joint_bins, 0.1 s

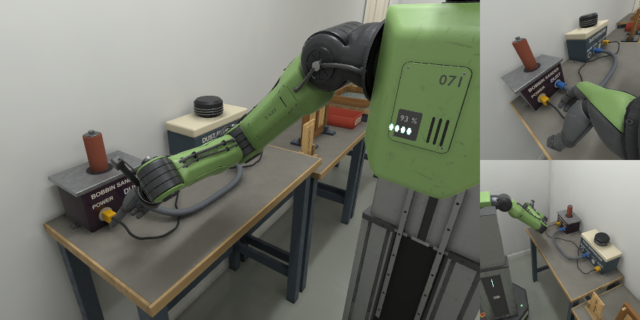R joints -8 46 115 -112 164, 370 -507 127, 53 -44 -73, -76 -62 -18, 61, tips 15 9 125, 21 85 125, 4 85 126, -12 85 122. Torso joints 784. Base. Camera 567 126 556, -60 -67 -43, -74 67 -1

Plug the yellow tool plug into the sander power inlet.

done
